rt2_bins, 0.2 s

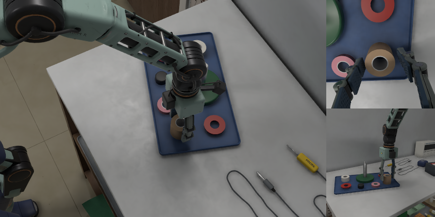R 595 -107 50, 0 0 -100, 2 -100 0, 66. Camera 320 -605 1143, 20 44 -87, 93 -36 3

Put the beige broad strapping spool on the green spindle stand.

0 128 128 128 128 128 128 178
